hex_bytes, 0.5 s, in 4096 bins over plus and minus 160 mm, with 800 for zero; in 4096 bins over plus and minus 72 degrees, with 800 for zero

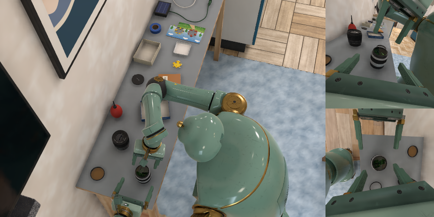R -148 1394 575, -26 95 -16, -96 -24 11, 74. L -183 1448 507, 29 27 92, 95 0 -31, 110. Base. Camera 2315, -5 86 51, 100 6 0

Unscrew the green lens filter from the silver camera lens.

84786796D94471A8056B076B80EAE480980680130D800800800
